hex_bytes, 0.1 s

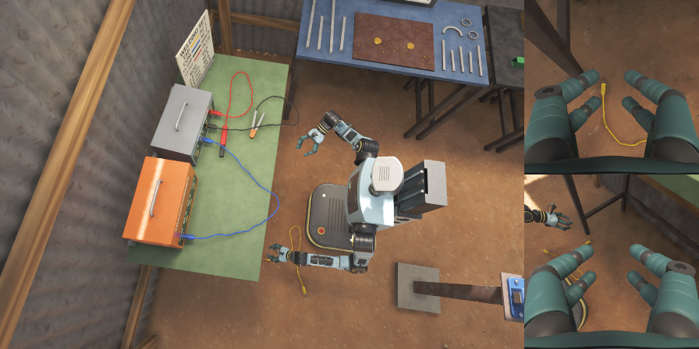R 289 1441 603, -59 60 -54, -67 0 74, 40, tips 19 -28 131, 19 28 131, -19 28 131, -19 -28 131. L 151 1847 100, -67 72 17, 25 0 97, 27, tips 19 21 131, 19 -21 131, -19 -21 131, -19 21 131. Base. Camera 2204, 5 95 31, 100 -5 0

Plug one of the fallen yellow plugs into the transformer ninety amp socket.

7FD803803800800800A468008008008008008008008008008008008007F77F4809800800800C30800800800800800800800800800800800800800800800
